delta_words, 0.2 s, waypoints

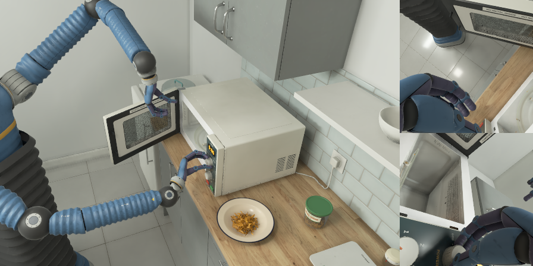R 43 960 1126, 93 -1 38, -32 -52 79, 29, tips 14 19 145, 24 63 142, 6 63 142, -10 58 137. L -120 748 1252, 72 67 19, 65 -74 17, 46, tips 14 -11 144, 23 -71 142, 6 -72 142, -10 -73 137. Camera 2054, 1 58 81, 100 -1 0

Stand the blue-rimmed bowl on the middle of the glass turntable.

R right 2 up 2 away 3 tipnear 43 tipright 17 close 15t502524500i498487495m500492497r500501500 L away 1 tipaway 0 open 1t500500500i500500500m500500500r500500500
